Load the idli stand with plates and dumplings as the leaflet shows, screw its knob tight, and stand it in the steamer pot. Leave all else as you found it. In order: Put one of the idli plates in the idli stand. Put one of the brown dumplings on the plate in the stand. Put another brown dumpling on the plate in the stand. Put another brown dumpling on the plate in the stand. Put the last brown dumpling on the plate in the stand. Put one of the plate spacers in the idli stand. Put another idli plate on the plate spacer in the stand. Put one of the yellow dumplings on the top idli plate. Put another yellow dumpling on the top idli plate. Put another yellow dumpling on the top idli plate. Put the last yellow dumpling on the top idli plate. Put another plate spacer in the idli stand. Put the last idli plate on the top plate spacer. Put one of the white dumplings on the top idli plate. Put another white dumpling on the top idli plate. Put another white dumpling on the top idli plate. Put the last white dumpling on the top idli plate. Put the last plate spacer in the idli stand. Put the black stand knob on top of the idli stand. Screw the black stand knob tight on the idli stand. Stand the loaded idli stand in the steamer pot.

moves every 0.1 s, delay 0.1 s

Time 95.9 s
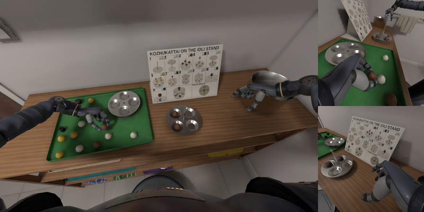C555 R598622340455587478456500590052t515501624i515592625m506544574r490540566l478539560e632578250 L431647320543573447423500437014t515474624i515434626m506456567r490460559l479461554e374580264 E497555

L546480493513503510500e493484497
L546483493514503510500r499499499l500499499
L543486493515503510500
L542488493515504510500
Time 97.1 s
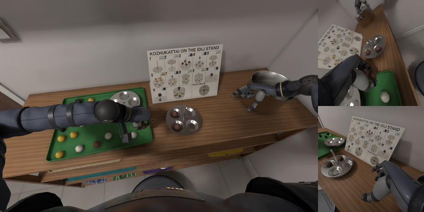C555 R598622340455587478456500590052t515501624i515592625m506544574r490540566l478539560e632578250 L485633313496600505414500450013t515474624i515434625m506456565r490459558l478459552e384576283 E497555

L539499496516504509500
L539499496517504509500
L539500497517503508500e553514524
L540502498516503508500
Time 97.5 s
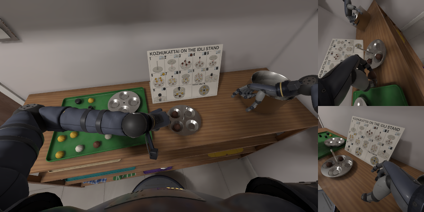C555 R598622340455587478456500590052t515501624i515592625m506544574r490540566l478539560e632578250 L502632312484594530411500454013t515474624i515434625m506456565r490459558l478459552e404585295 E497555

L541504498516504508500
L542505499517504508500
L542508501517503507500
L542511504517503507500e554505502
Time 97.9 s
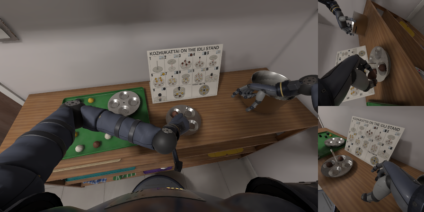C555 R598622340455587478456500590052t515501624i515592625m506544574r490540566l478539560e632578250 L520633313475581553409500459013t515474624i515434625m506456565r490459558l478459552e429590302 E497555

L541514507517504507500e549510495
L538519511516504506500e537524483
L533523514514503505500e527532474
L524524515512503504500e518530474
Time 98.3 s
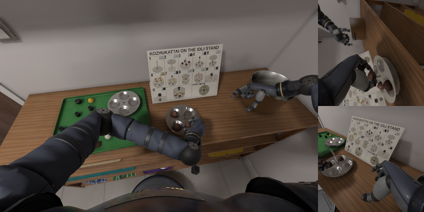C555 R598622340455587478456500590052t515501624i515592625m506544574r490540566l478539560e632578250 L539641319471560574407500463013t515474624i515434625m506456565r490459558l478459552e453600296 E497555

L515524513509503503500e510526476
L508521509e503521479
L503516505501501500500e500516483
L500510502e498510491
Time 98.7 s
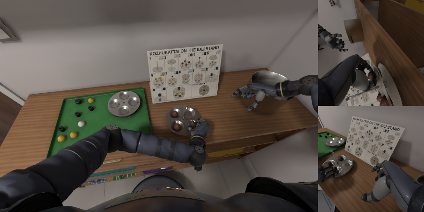C555 R598622340455587478456500590052t515501624i515592625m506544574r490540566l478539560e632578250 L544649323470553579406500465013t515474624i515434625m506456565r490459558l478459552e457608289 E497555

hold
hold
hold
hold
hold
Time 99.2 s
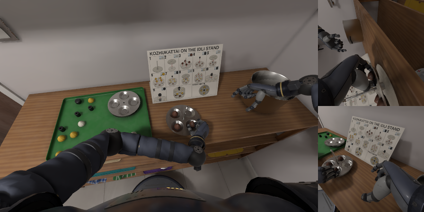C555 R598622340455587478456500590052t515501624i515592625m506544574r490540566l478539560e632578250 L544650323471553580406500466013t515474624i515434625m506456565r490459558l478459552e456610286 E497555

L500499500t500497499i500504499
L500498500t500501500i500501500e499505494
L500496500t500501500i500498500e498507492
L499495499t500502500i500497500e498505494
L499492499t500503500i500496500e499504496
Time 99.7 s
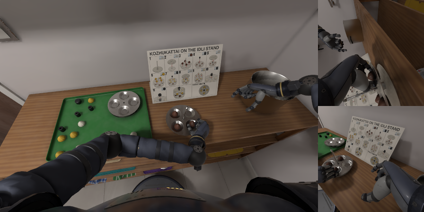C555 R598622340455587478456500590052t515501624i515592625m506544574r490540566l478539560e632578250 L544649323471553579406500466016t515475624i515433625m506456565r490459558l478459552e456612285 E497555

L500490500t500507500i500492500m500500502r500500502l500500502e499504495
L500486500t500509500i500490500m500501506r500502503l500500503e499505493
L497482499m500500506r500501506l500500503e496507491
L483485497498501499500m500500506l501502504e481510491
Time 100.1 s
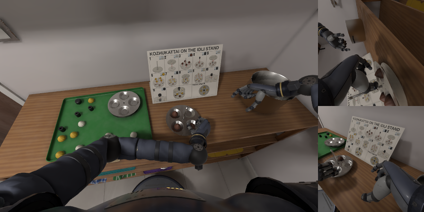C555 R598622340455587478456500590052t515501624i515592625m506544574r490540566l478539560e632578250 L544644323471553579406500466028t515483624i515423625m506457569r490460560l478459554e455614282 E497555

L468489494495503498500t500501500r500499503
L455493492492504498500r500500502l501501503
L449494492490505497500m500500501r500500502l500500502
L447496492489506497500m500500501
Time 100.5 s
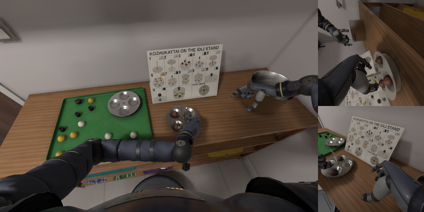C555 R598622340455587478456500590052t515501624i515592625m506544574r490540566l478539560e632578250 L529640320477561575404500471031t515485624i515421625m506457573r490460565l479461558e441617280 E497555

L448497491489506497500e437485499
L448498491488506497500
L447498492487507498500
L447499491486507498500
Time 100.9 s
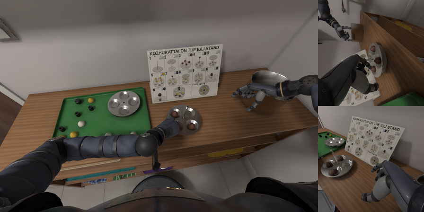C555 R598622340455587478456500590052t515501624i515592625m506544574r490540566l478539560e632578250 L506639316487574565402500480031t515485624i515421625m506457574r490460566l478461559e413611279 E497555

L447500491485507498500
L447501491485507499500
L448501492485507499500
L448502492485507499500
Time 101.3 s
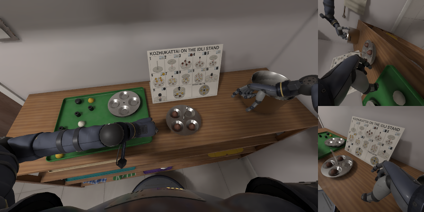C555 R598622340455587478456500590052t515501624i515592625m506544574r490540566l478539560e632578250 L481639310496588547400499493031t515485624i515421625m506457574r490460566l478461559e381589270 E497555

L447502493485507499500
L447503493485506500500
L447503493486506500500
L448504493486506500500
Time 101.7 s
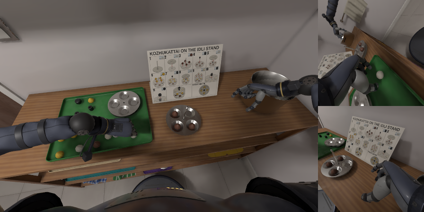C555 R598622340455587478456500590052t515501624i515592625m506544574r490540566l478539560e632578250 L458640306500596528400499504031t515485624i515421625m506457574r490460566l478461559e368569259 E497555

L448504493486506501500
L450505493487506501500
L453506493489505501500
L458507493491504501500
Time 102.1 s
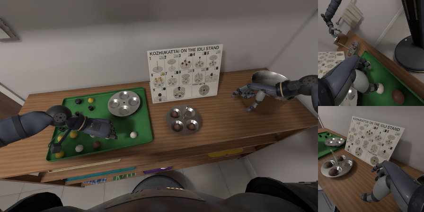C555 R598622340455587478456500590052t515501624i515592625m506544574r490540566l478539560e632578250 L436642302501600510401500512031t515485624i515421625m506457574r490460566l478461559e364563250 E497555

L465507495492504501500
L473507496494503501500
L480506497496502501500e499496499
L489504498
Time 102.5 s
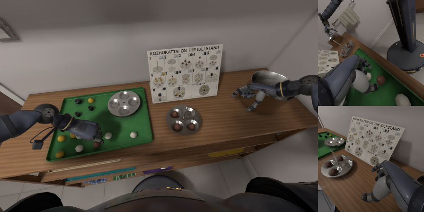C555 R598622340455587478456500590052t515501624i515592625m506544574r490540566l478539560e632578250 L423645299501600501401501517031t515485624i515421625m506457574r490460566l478461559e363561247 E497555

L496501500499500501500
hold
hold
hold
Le500504497
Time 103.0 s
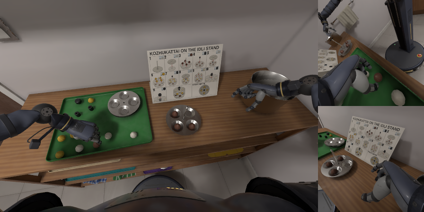C555 R598622340455587478456500590052t515501624i515592625m506544574r490540566l478539560e632578250 L422646299500600500401500517031t515485624i515421625m506457574r490460566l478461559e363561248 E497555

Le500508494
Le501510495
Le501510495
Le501511494
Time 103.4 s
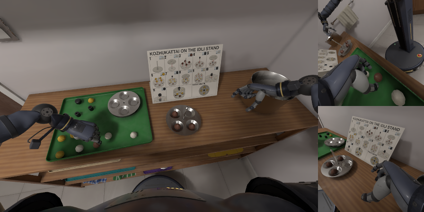C555 R598622340455587478456500590052t515501624i515592625m506544574r490540566l478539560e632578250 L422646299500600500401500517031t515485624i515421625m506457574r490460566l478461559e363565245 E497555

Le501511493
Le502512494
Le502512494
Le503514493
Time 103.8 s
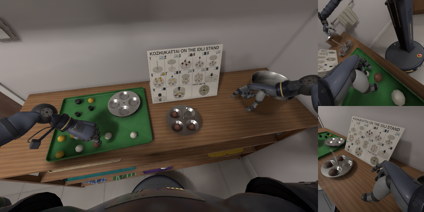C555 R598622340455587478456500590052t515501624i515592625m506544574r490540566l478539560e632578250 L422646299500600500401500517031t515485624i515421625m506457574r490460566l478461559e364569243 E497555

Le503514493
Le504516493
Le505518492
Le507520492
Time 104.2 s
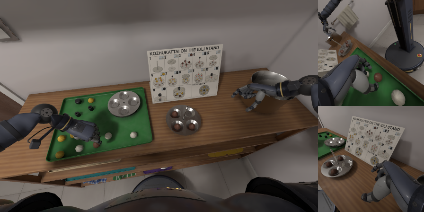C555 R598622340455587478456500590052t515501624i515592625m506544574r490540566l478539560e632578250 L422646299500600500401500517031t515485624i515421625m506457574r490460566l478461559e365576240 E497555

Le508522491
Le510525491
Le513528491
Le515529492
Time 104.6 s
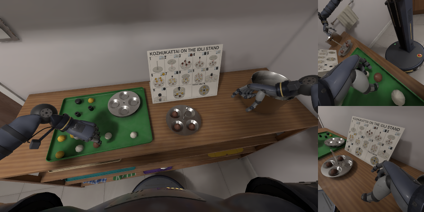C555 R598622340455587478456500590052t515501624i515592625m506544574r490540566l478539560e632578250 L422646299500600500401500517031t515485624i515421625m506457574r490460566l478461559e370588235 E497555

Le518530493
Le518528494
hold
hold
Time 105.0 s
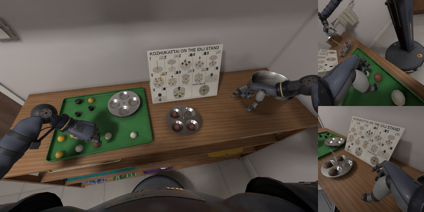C555 R598622340455587478456500590052t515501624i515592625m506544574r490540566l478539560e632578250 L422646299500600500401500517031t515485624i515421625m506457574r490460566l478461559e376598233 E497555

hold
L500508500t500495500i500505500
L500515500
L500518500t500495500i500505500
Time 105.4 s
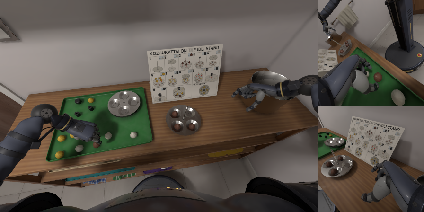C555 R598622340455587478456500590052t515501624i515592625m506544574r490540566l478539560e632578250 L422647299500600500401500517030t515484624i515422625m506457574r490460566l478461559e377599233 E497555

L500517500t500496500i500505500
L500513500t500496500i500505500
L500508500t500496500i500505500
L500504500t500496500i500505500
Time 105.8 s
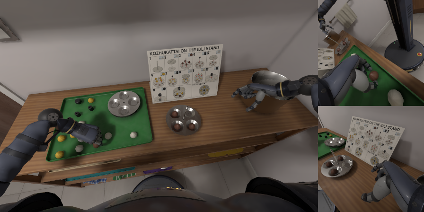C555 R598622340455587478456500590052t515501624i515592625m506544574r490540566l478539560e632578250 L422655299500600500401500517020t515478624i515429626m506457574r490460566l478461559e379602232 E497555

Lt500499500i500503500
Lt500497499i500505499m500500499
Lt501493498i501507498m500500497r500500497l501500498
hold
Lt501492499i501507499m500500497r500500497l501500497
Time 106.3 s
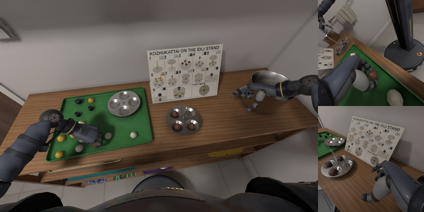C555 R598622340455587478456500590052t515501624i515592625m506544574r490540566l478539560e632578250 L422655299500600500401500517017t515476624i515432625m506456572r490460564l479461558e379602232 E497555

L501498500t500492499m500500497r500500497
L503490501t500493499m500500497l500500498
L508480504m500500497r500500497l500500498
L517473508
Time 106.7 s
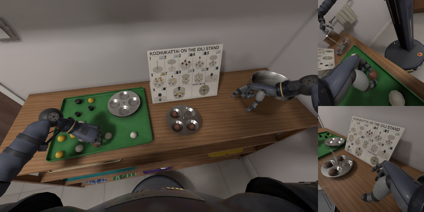C555 R598622340455587478456500590052t515501624i515592625m506544574r490540566l478539560e632578250 L424651300500600500401500517015t515475624i516433626m506456568r490460561l479460555e379601234 E497555

L527470513m500500497r500499498l500499498
L535472518
L541477522e521516536
L544482524t500492499i500507498m500499499r500499499l500499499e527517539
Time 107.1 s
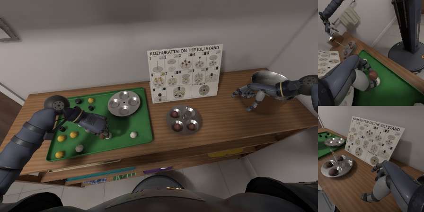C555 R598622340455587478456500590052t515501624i515592625m506544574r490540566l478539560e632578250 L436640306500600500402500517015t515475624i516433626m506456565r490459559l478459553e381603242 E497555

L545486525
L546489525
L547491525
L547494525
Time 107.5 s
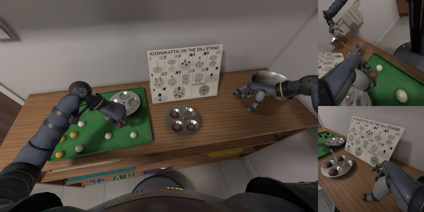C555 R598622340455587478456500590052t515501624i515592625m506544574r490540566l478539560e632578250 L457634318500600499402500517014t515474624i515434625m507455564r490458558l478459552e394610260 E497555

L547496525
L547497524
L548499523
L548500522
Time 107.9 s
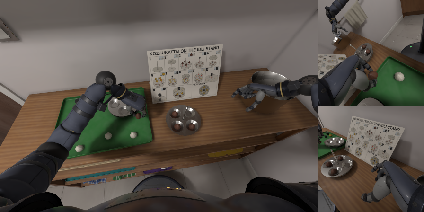C555 R598622340455587478456500590052t515501624i515592625m506544574r490540566l478539560e632578250 L478633329500600499402500517014t515474624i515434625m507455564r490458558l478459552e409611275 E497555

L548501522
L549503521
L550505520e533487524
L549506518
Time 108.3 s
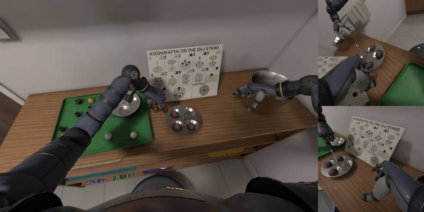C555 R598622340455587478456500590052t515501624i515592625m506544574r490540566l478539560e632578250 L500634338500600499402500518014t515474624i515434625m507455564r490458558l478459552e427609287 E497555

L549507517
L550510514
L550512510e536483513
L547513505e528478514
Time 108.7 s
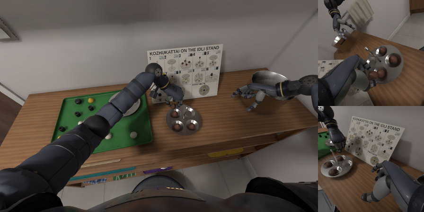C555 R598622340455587478456500590052t515501624i515592625m506544574r490540566l478539560e632578250 L522638345499600499402499517014t515474624i515434625m507455564r490458558l478459552e444602295 E497555

L542514501e524479512
L534517496e519485507
L525518493e514491503
L515517494e508495501
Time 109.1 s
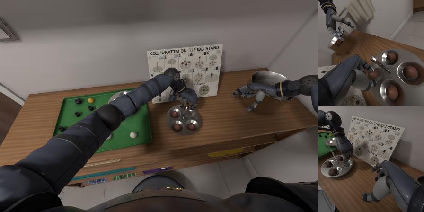C555 R598622339455587478456500590052t515501624i515592625m506544574r490540566l478539560e632578250 L539644345499600500402499517014t515474624i515434625m507455564r490458558l478459552e456593301 E497555

L506515497e504498500
L502509499e501500500
Le499500500
hold
